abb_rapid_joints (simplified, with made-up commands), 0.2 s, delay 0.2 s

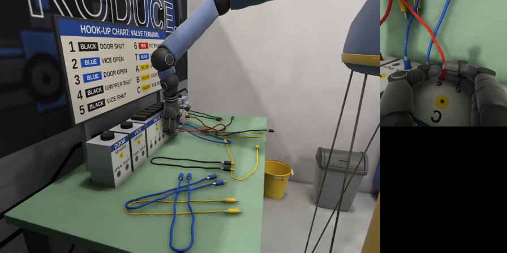R joints 83 43 -120 90 -73 -17 69, 713 -465 891, -5 -35 -94, 32 88 -34, 5, tips 0 -15 160, 15 10 162, -15 15 161. Torso joints 939. Base. Camera 673 595 1287, -3 -94 -33, -100 3 0
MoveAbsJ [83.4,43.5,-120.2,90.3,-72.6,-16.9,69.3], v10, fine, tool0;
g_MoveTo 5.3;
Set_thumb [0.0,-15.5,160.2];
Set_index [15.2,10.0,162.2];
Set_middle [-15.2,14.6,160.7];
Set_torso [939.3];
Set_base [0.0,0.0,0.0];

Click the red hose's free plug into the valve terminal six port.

MoveAbsJ [83.3,43.4,-120.1,89.8,-72.7,-16.5,69.6], v10, fine, tool0;
g_MoveTo 30.4;
Set_thumb [0.0,-26.6,158.9];
Set_index [15.2,25.2,159.6];
Set_middle [-15.2,26.2,160.1];
Set_base [-0.2,0.1,0.0];
